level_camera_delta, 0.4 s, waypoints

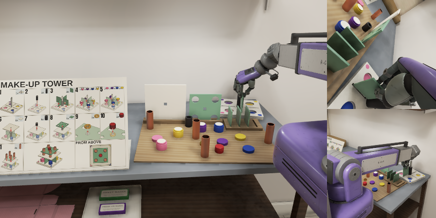R 345 434 1169, 6 94 32, -99 1 16, 1, tips 15 41 121, 24 56 121, 7 56 123, -8 28 65, -17 31 57. Base. Camera 538, 0 39 92, 100 1 0

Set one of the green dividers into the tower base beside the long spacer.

R501505499502500504499t501512495i499495498m499494497r500500499l500500501
